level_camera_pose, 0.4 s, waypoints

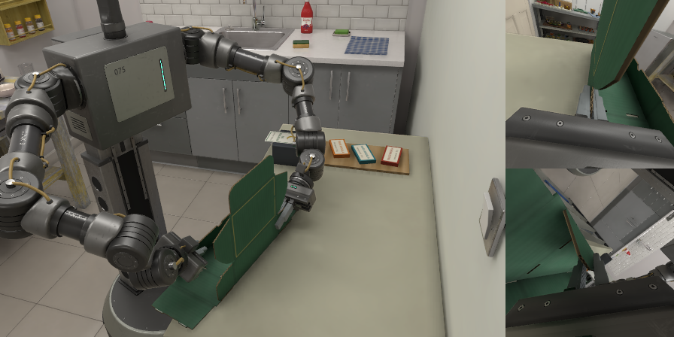R -167 683 729, 26 52 81, -75 -42 51, 14. L 28 688 817, -52 34 -78, -83 2 56, 3. Base. Camera 734, -3 53 85, 100 5 0
R458671432526552581425458551014 L507672454448534422417502556003 B500500500

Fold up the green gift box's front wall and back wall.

R451660423532562571420479555014 L507672454447534422417502556000
